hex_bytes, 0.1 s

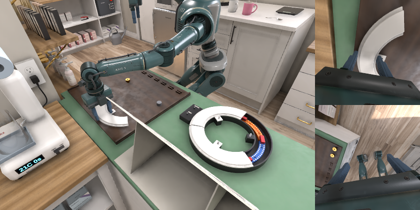R -154 325 1251, 0 100 0, 11 0 99, 110. L -266 530 574, 0 100 -1, 74 1 67, 55. Base. Camera 559, -3 65 76, 100 5 0

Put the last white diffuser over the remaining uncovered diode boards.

800800800800800800000800800800800800800B14800800800
